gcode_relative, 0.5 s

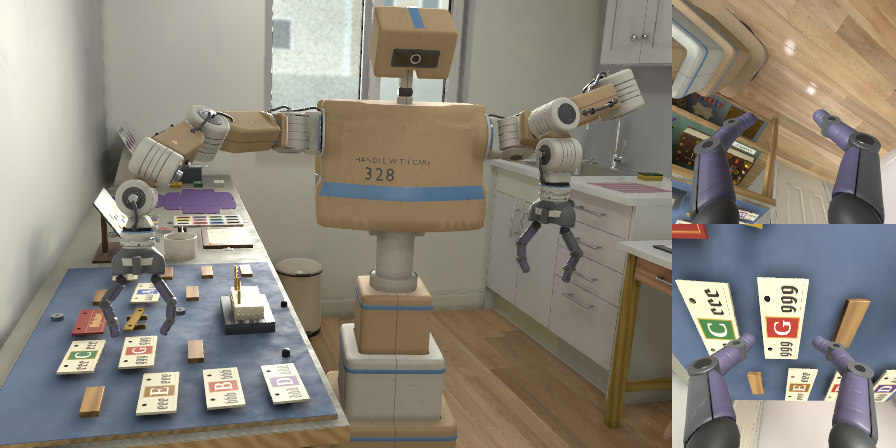R 504 -539 64, 17 3 -99, -15 99 0, 68, tips 0 -43 146, 0 42 147. L 388 246 151, 0 0 -100, 71 71 0, 68, tips 0 43 146, 0 -42 147. Base. Camera 1603 -265 518, -97 7 -22, 6 100 3

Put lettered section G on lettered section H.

T1 G91 G1 X3.4 Y-2.3 Z-32.7 A-0.2 B-0.5 C0.4 S60.0
T1 M100 (thumb) 0.0 5.9 0.0
T1 M100 (index) 0.0 -6.9 0.0
T2 G91 G1 X0.0 Y0.0 Z0.0 A0.0 B0.0 C0.0 S67.9
